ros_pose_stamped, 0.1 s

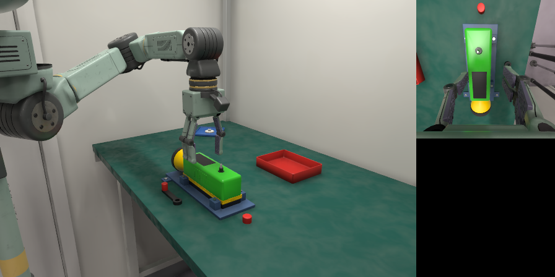R 493 -287 117, -1 -1 -100, -95 30 1, 70. Base. Camera -29 -739 376, 73 61 -31, 64 -77 -2
pose: {position: {x: 0.4932, y: -0.2874, z: 0.1171}, orientation: {x: 0.591, y: -0.806, z: 0.000, w: 0.006}}
gripper: {position: 0.0696}
base: {forward: 0.0000, left: 0.0000, turn_left: 0.000}

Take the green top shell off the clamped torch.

pose: {position: {x: 0.5069, y: -0.2925, z: 0.0921}, orientation: {x: 0.591, y: -0.807, z: 0.001, w: 0.000}}
base: {forward: -0.0002, left: 0.0000, turn_left: 0.000}
